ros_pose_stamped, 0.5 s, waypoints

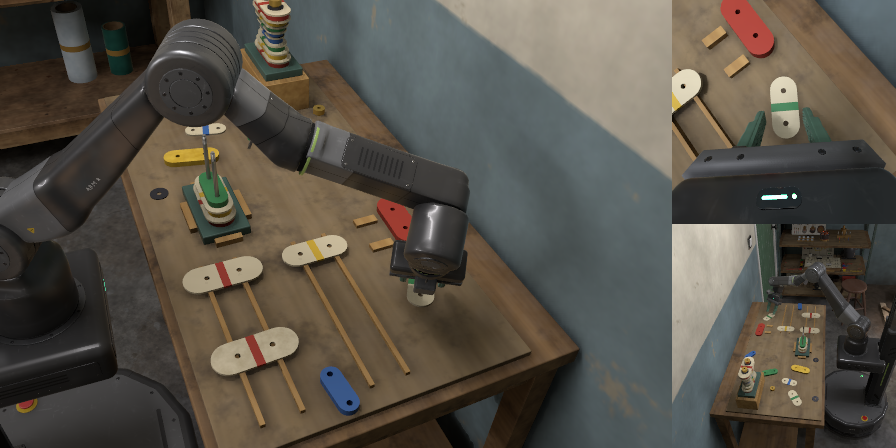R 678 -221 51, 26 44 -86, 86 -51 0, 53. Camera 250 -843 823, 29 69 -67, 93 -36 4
pose: {position: {x: 0.6784, y: -0.2206, z: 0.0515}, orientation: {x: -0.838, y: -0.476, z: -0.231, w: 0.132}}
gripper: {position: 0.0530}

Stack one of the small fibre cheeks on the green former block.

pose: {position: {x: 0.6789, y: -0.2205, z: 0.0298}, orientation: {x: -0.838, y: -0.476, z: -0.231, w: 0.132}}
